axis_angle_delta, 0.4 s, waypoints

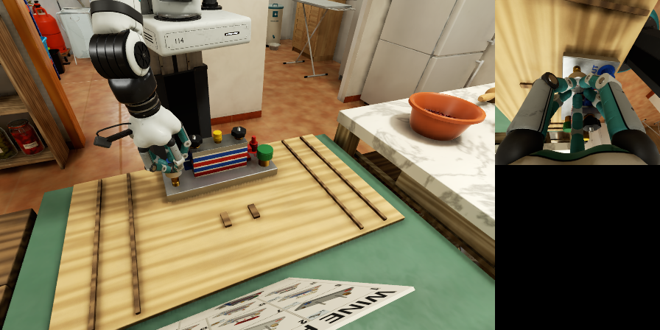R 444 -229 109, -4 18 -98, -49 86 18, 20, tips 0 -16 145, 17 -5 146, 11 15 147, -11 15 147, -17 -6 147. Base. Camera 914 -370 481, -61 48 -63, 60 80 3

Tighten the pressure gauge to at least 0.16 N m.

position: -0.2 0.1 -0.4; rotation: -0.04 0.19 -0.98 35.6; gripper: 2.1; thumb: 0.0 -0.2 0.1; index: 0.0 0.0 0.0; middle: 0.0 0.0 0.0; ring: 0.0 -0.1 0.0; little: 0.0 0.0 0.0
base: 0.0 0.0 0.0
